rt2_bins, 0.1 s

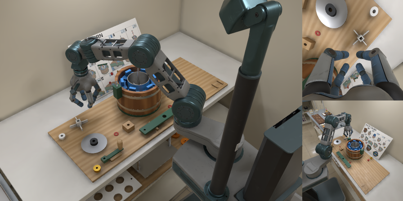R 597 317 120, 0 0 -100, 100 -7 0, 36, tips 0 -28 158, 28 0 157, 0 28 158, -28 0 157. Base. Camera -372 686 1039, 59 -44 -68, -60 -80 0

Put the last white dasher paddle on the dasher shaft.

0 125 141 120 127 128 126 198 128 128 128 128 128 128 128 128 128 128 128 128 128 128 128
